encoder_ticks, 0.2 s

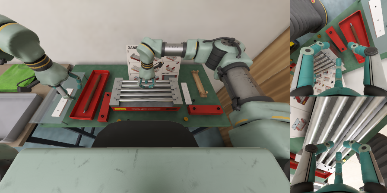R joints 88 14 -95 94 -124 102 45, 486 -8 184, 0 0 -100, -100 -5 0, 29, tips 0 -23 147, 19 11 147, -20 11 146. L joints 94 72 -79 130 -124 125 101, 355 339 295, 0 0 -100, 7 100 0, 55, tips 0 35 148, 30 -18 147, -31 -18 148. Torso joints 438. Base. Head 0 57. Camera 96 2 659, 54 0 -84, 0 -100 0
3051,2210,969,3112,638,3205,2563,29,0,-23,147,19,11,147,-20,11,146,3119,2863,1145,3522,637,3470,3197,55,0,35,148,30,-18,147,-31,-18,148,438,0,0,2048,2048,2700

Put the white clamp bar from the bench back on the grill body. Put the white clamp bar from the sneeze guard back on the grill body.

3051,2210,969,3112,638,3205,2563,29,0,-23,147,20,11,147,-20,12,146,3119,2863,1145,3522,637,3470,3197,122,0,74,149,66,-39,148,-66,-38,149,438,0,0,2048,2047,2699
